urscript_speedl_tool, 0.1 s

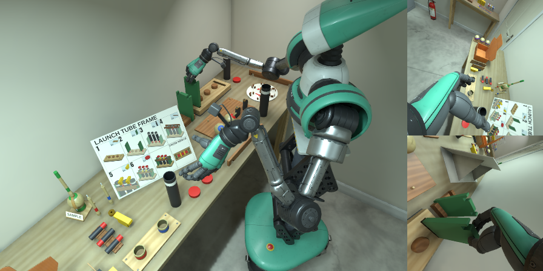R -125 840 1318, -43 84 32, -59 0 -81, 14, tips 16 32 124, 23 61 125, 7 60 125, -10 43 56, -22 42 51. L -81 604 536, -67 54 50, 30 -42 86, 96, tips 15 12 123, 21 -106 124, 4 -106 125, -13 -107 122, -28 -104 102. Base. Camera 1057, -5 70 71, 100 6 0

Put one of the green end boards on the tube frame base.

speedl(in_tool([0.011, 0.000, 0.012, -0.02, 0.01, 0.01]), a=5) # right
rq_move(254) # right
set_thumb([0.000, 0.000, 0.000]) # right
set_index([0.000, 0.000, 0.000]) # right
set_middle([0.000, 0.000, 0.000]) # right
set_ring([0.000, 0.000, 0.000]) # right
set_little([0.000, 0.000, 0.000]) # right
speedl(in_tool([0.000, 0.000, 0.000, 0.00, 0.00, 0.00]), a=5) # left
rq_move(0) # left
set_thumb([0.000, 0.000, 0.000]) # left
set_index([0.000, 0.000, 0.000]) # left
set_middle([0.000, 0.000, 0.000]) # left
set_ring([0.000, 0.000, 0.000]) # left
set_little([0.000, 0.000, 0.000]) # left
set_base([0.000, 0.000, 0.00])
